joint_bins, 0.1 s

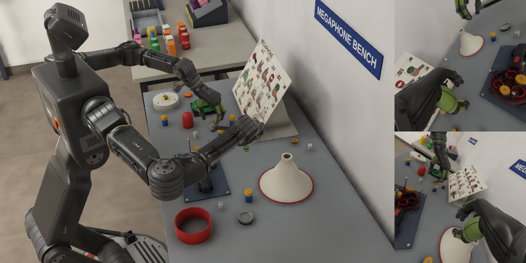R joints 15 86 -15 101 117 -51 -43, 449 -382 204, 15 15 -98, 70 69 21, 26, tips 16 26 125, 24 67 125, 6 67 126, -10 41 66, -21 39 60. L joints 77 13 -84 90 65 -58 21, 484 -107 144, -1 -1 -100, -54 84 -1, 45, tips 15 -17 125, 23 -77 126, 7 -76 126, -10 -40 66, -21 -39 60. Torso joints 455. Base. Camera -288 -1356 1163, 40 70 -59, 84 -54 -8

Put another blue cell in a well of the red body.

128 128 128 128 128 128 128 69 128 128 128 128 128 128 128 128 128 128 128 128 128 128 128 122 126 130 109 142 134 94 120 128 128 128 128 128 128 128 128 128 128 128 128 128 128 128 128 128 128 128
